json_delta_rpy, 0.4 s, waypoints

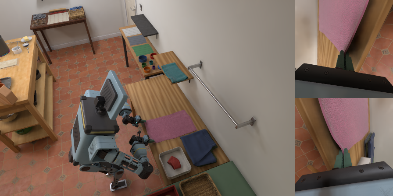R 472 -122 784, 82 1 -57, 57 0 82, 3. L 470 118 783, 82 1 -57, -57 0 -82, 3. Base. Camera 190 -980 2349, 20 65 -73, 94 -33 -4

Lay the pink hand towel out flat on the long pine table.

{"right": {"position": {"x": -10.2, "y": -0.4, "z": -1.5}, "rotation": {"roll": 0.0, "pitch": 0.2, "yaw": 0.0}, "grip": 0.16}, "left": {"position": {"x": -9.7, "y": -1.2, "z": -2.6}, "rotation": {"roll": 0.0, "pitch": 0.2, "yaw": 0.0}, "grip": 0.16}, "base": {"forward": 0.3, "left": 0.0, "turn_left": 0.0}}
